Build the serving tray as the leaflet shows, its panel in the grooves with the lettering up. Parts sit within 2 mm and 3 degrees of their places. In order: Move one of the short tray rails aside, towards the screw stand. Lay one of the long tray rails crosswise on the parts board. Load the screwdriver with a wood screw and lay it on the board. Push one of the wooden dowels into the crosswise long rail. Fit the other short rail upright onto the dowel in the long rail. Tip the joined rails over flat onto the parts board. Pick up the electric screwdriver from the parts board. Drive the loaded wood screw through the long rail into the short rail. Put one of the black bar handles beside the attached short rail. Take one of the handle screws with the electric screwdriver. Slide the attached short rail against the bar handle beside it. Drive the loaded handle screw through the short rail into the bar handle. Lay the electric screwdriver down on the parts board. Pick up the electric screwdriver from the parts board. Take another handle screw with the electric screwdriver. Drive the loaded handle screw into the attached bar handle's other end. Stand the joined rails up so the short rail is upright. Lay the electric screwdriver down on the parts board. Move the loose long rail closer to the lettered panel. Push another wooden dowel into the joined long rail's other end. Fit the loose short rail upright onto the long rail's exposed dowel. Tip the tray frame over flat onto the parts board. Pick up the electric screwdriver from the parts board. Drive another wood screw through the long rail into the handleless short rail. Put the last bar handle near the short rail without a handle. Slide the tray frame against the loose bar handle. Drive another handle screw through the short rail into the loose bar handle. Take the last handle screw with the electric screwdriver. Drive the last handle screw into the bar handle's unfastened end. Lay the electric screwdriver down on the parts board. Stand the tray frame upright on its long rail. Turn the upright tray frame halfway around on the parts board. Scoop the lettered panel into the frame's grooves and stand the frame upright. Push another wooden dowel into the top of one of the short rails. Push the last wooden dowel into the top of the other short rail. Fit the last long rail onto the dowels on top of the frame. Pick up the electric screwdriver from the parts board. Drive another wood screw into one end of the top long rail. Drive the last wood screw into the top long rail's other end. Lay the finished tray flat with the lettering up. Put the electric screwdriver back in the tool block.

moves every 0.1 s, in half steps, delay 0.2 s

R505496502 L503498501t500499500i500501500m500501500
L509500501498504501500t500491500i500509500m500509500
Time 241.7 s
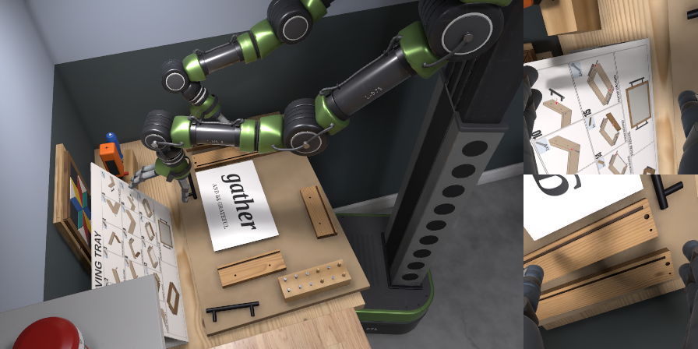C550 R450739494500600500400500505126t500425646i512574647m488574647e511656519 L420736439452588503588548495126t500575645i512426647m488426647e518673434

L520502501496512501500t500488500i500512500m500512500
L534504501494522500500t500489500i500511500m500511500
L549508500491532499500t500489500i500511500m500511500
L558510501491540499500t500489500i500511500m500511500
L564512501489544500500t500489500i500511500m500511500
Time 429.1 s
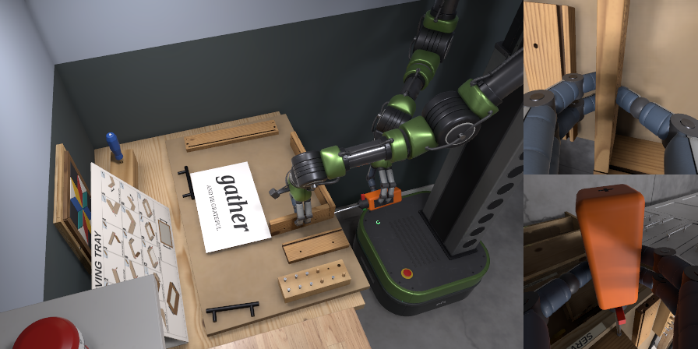C550 R577764452501578437528440425035t500477643i512528647m488529647e623698548 L516757430503598481472519594008t500511642i512485647m488486647e600676440

hold
hold
hold
R485494493
hold
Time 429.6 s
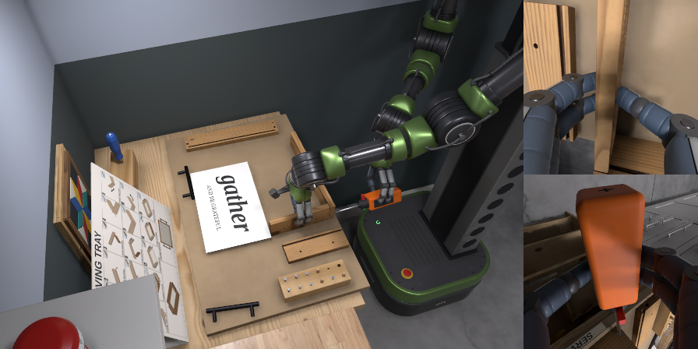C550 R577764452501578437528440425035t500477643i512528647m488529647e623697548 L516757430503598481472519594008t500511642i512485647m488486647e600676440

hold
hold
hold
hold
hold
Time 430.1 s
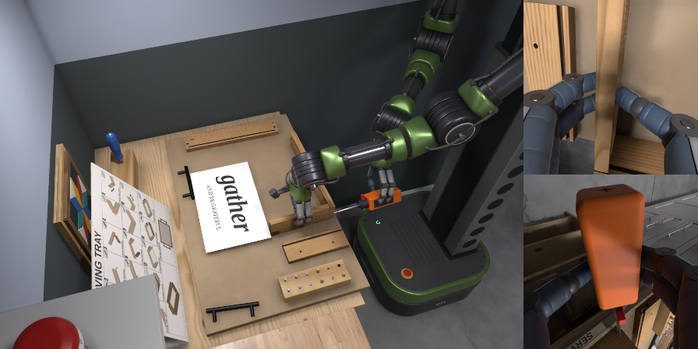C550 R577764452501578437528440425035t500477643i512528647m488529647e623697548 L516757430503598481472519594008t500511642i512485647m488486647e600676440

hold
hold
hold
hold
hold
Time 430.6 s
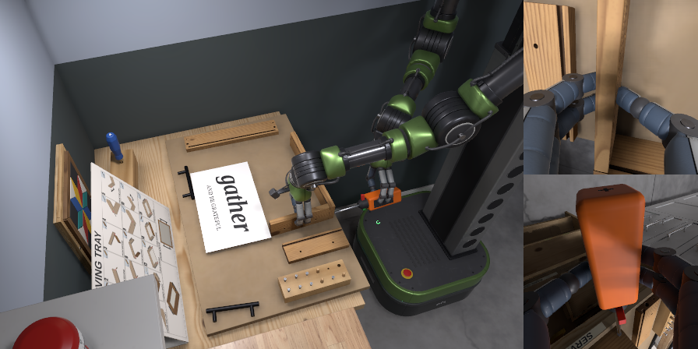C550 R577764452501578437528440425035t500477643i512529647m488529647e623697548 L516757430503598481472519594008t500511642i512485647m488486647e600676440

hold
hold
hold
hold
R485494493
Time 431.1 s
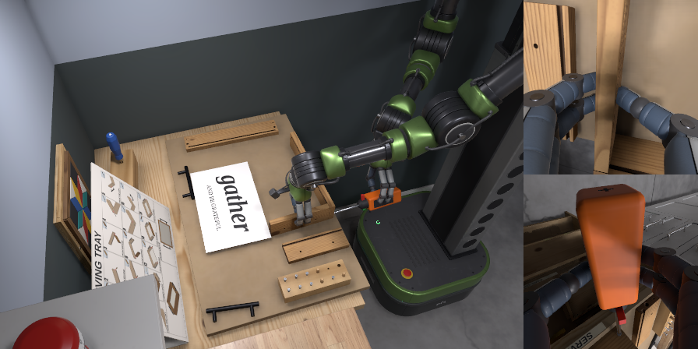C550 R577764452501578437528440425035t500477643i512529647m488529647e623697548 L516757430503598481472519594008t500511642i512485647m488486647e600676440

hold
hold
hold
hold
hold
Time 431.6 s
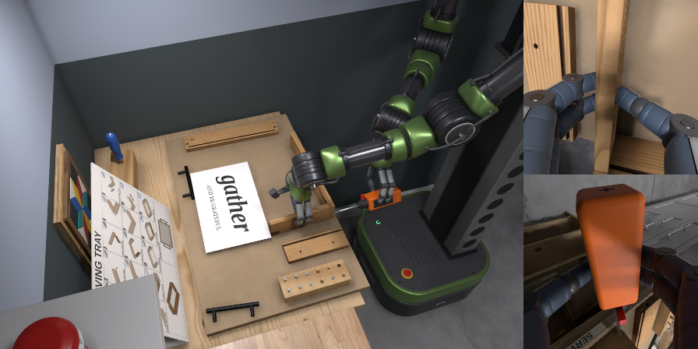C550 R577764452501578437528440425035t500477643i512529647m488529647e623697548 L516757430503598481472519594008t500511642i512485647m488486647e600676440

hold
hold
hold
hold
hold
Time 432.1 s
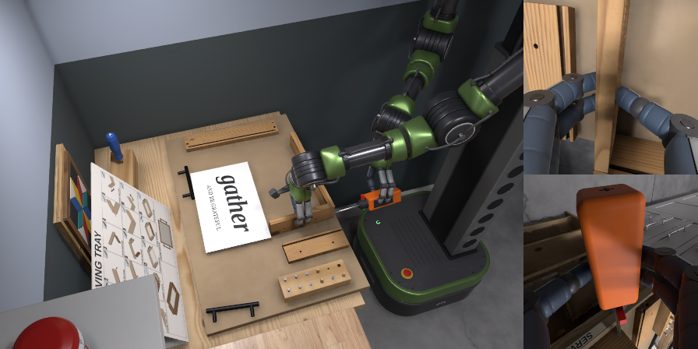C550 R577764452501578438528440425035t500477643i512529647m488529647e623697548 L516757430503598481472519594008t500511642i512485647m488486647e600676440

hold
hold
hold
hold
hold
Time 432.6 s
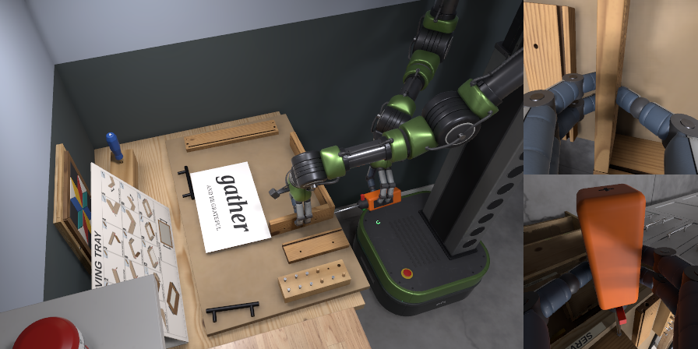C550 R577764452501578438528440425035t500477643i512529647m488529647e623697548 L516757430503598481472519594008t500511642i512485647m488486647e600676440

hold
R487494494 L523522505
R497494497 L524518506
R511494502 L524514506
R529492509
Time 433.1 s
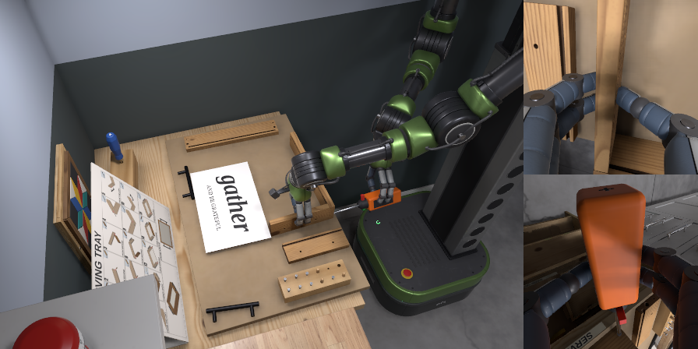C550 R577764452501578438528440425035t500477643i512529647m488529647e623697548 L516757430503598481472519594008t500511642i512485647m488486647e601676440

R544492516 L524514506
R554494519
R551494518 Lt500477488i500525489m500524489
R536496513 Lt500492497i500509497m500509497
Lt500501500i500499500m500499500
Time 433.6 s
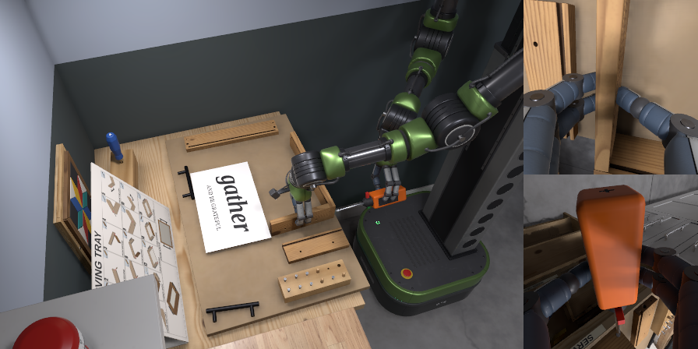C550 R584763454500577436527439426035t500476643i512528647m488529647e627698554 L517757430504598481472520594009t500511642i512485647m488486647e602677441

Lt500502500i500498500m500498500
Lt500503500i500498500m500497500
Lt500503500i500497500m500497500
Lt500510502i500492499m500492500
Lt500513503i500493499
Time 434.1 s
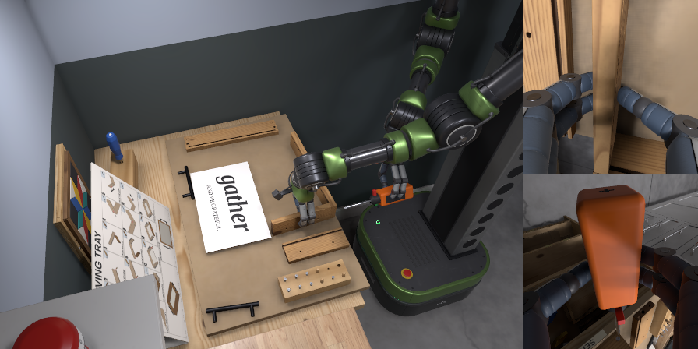C550 R586763455500577436526438426035t500476643i512528647m488529647e628698555 L519759431506598481472519594015t500515642i512482648m488483647e602677441

Lt500509502i500495499
Lt500503502
Lt500499501
hold
hold
hold
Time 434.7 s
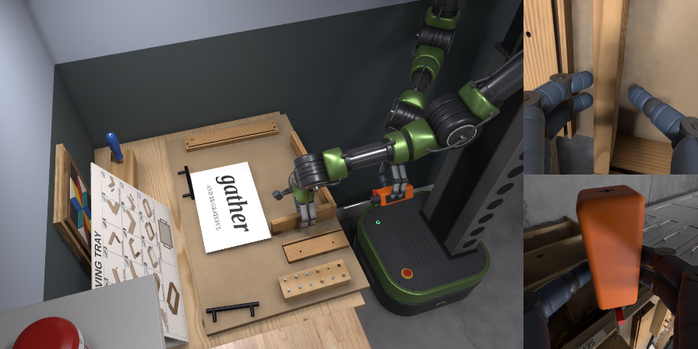C550 R586763455500577436526438426035t500476643i512528647m488529647e628698555 L519759431506598481472519594032t500525646i512476646m488476647e602677441

Li500501500
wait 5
L501480504
L501462508
L498440513
L499430515
L498432513
L500444511
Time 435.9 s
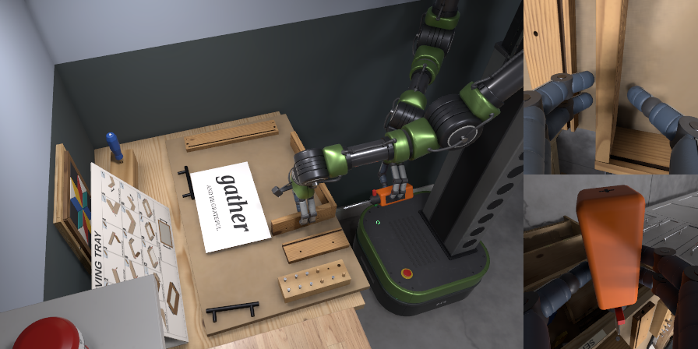C550 R586763455500577436526438426035t500476643i512528647m488529647e627698555 L518753432506598481472519594032t500525646i512476646m488476647e604679442

L501466508
hold
hold
hold
hold
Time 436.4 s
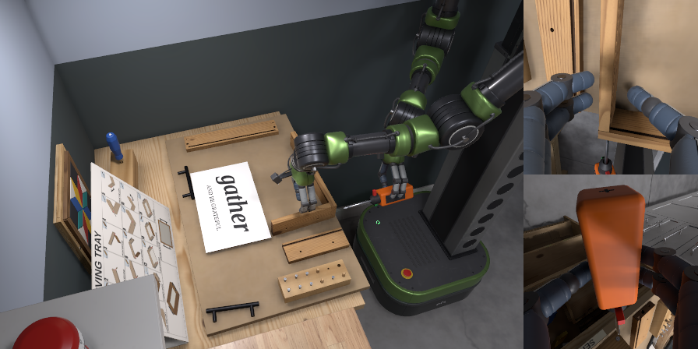C550 R586763455500577436526438426035t500476643i512528647m488529647e627698555 L518744434506598481472519594032t500525646i512476646m488476647e605679442

Lt500503501i500497501m500498500
Lt500515504i500485504m500486503
Lt500532504i500471504m500470503
Lt500542500i500457500m500457500
Lt500534497i500466497
Lt500522495i500476495m500477495
Li500489497m500490497
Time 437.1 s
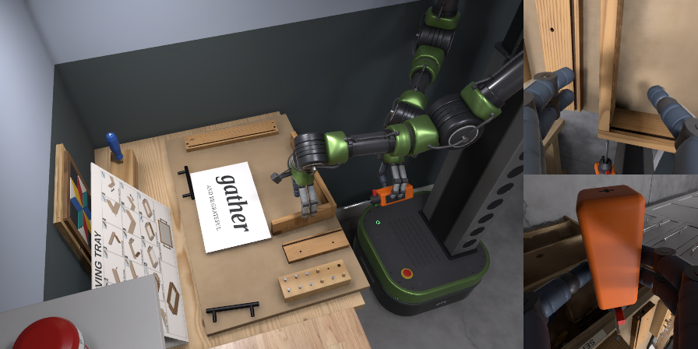C550 R586763455500577436526438426035t500476643i512528647m488529647e627698555 L518745434506598481472519594100t500560650i512443651m488442650e605679442

hold
hold
R512480498496496501500 Lt500501500m500499500
R524458496494494502500
R533428492488492502500t500534483i500468487
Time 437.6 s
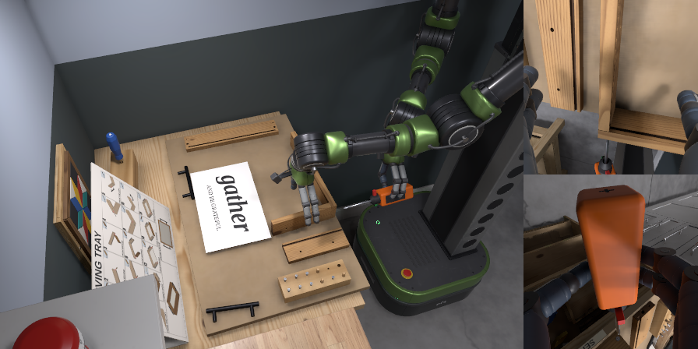C550 R586763455500577436527438426035t500476643i512528647m488529647e628698555 L518745434506598481472519594126t500574645i512426647m488426647e605679442

R531408491484494502500
R508402493478500499500
R483404493476506498500
R471422496476508498500
R473440497481506500500
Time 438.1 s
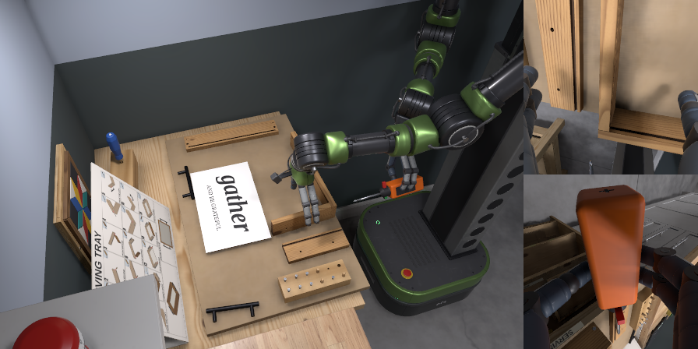C550 R590747453501570429529432433035t500476643i512528647m488529647e630698560 L518744434506598481472519594126t500575645i512426647m488426647e605679442

R484464497487504500500
hold
R500492500496500501500
hold
hold
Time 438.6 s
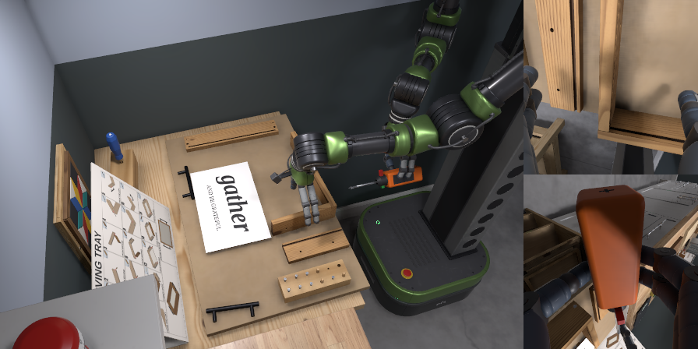C550 R586738452499562422526425440035t500476643i512528647m488529647e631698561 L518745434506598481472519594126t500575645i512426647m488426647e605679442

hold
B502500498
B509502494
B519504487
B529505481
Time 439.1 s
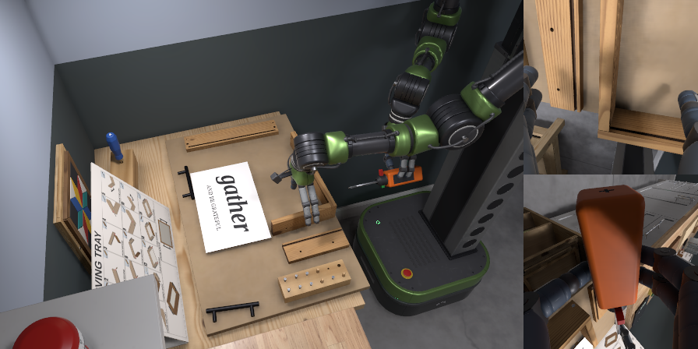C550 R585737452499562422527425440035t500476643i512528647m488529647e630698561 L517744434506598481472519594126t500575645i512426647m488426647e603679442

B538506475
B546508470
B551509466
B554509463
B555508462
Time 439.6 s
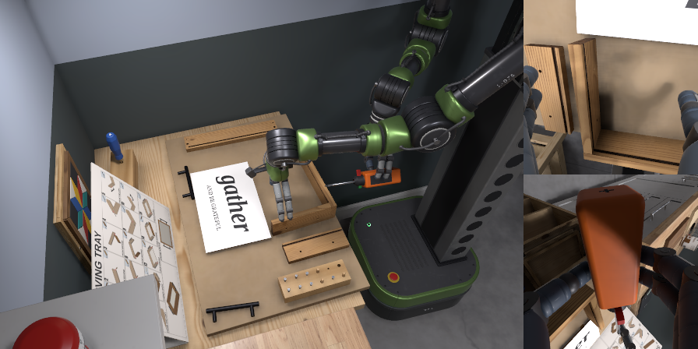C550 R564738451492562422522425438035t500476643i512528647m488529647e616698555 L494744439504598481480519596126t500575645i512426647m488426647e578679439

B554508463
B551508465
B547508468
B540507473
B532506479
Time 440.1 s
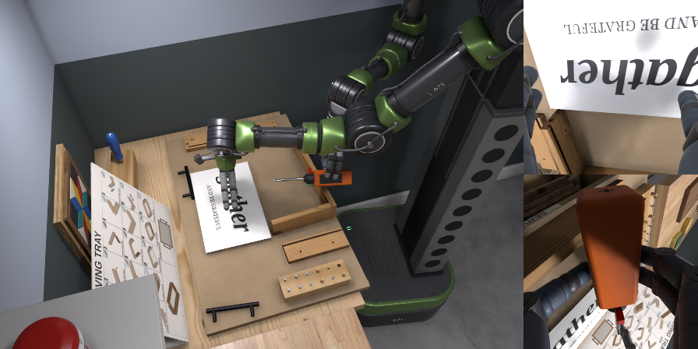C550 R528738454481562424512425435035t500476643i512528647m488529647e597698550 L458745451501598481494519598126t500575645i512426647m488426647e545679440

B522504485
B512502491
R507496502
hold
hold
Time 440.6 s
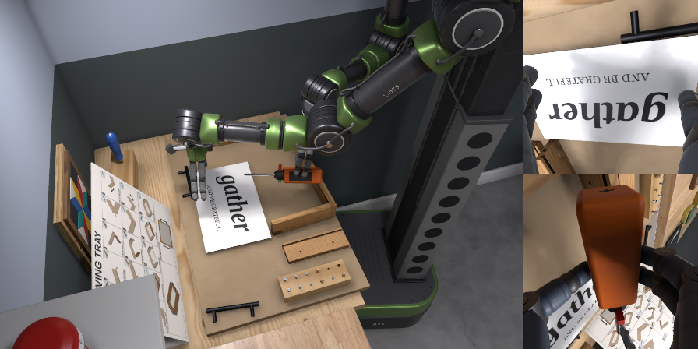C550 R516738455478562425509425435035t500476643i512528647m488529647e590698549 L446745457501598481499519598126t500575645i512426647m488426647e533680441

hold
hold
L503504480t500496500i500504500m500504500
L512506457500498500500t500488500i500512500m500512500
L525508427t500488500
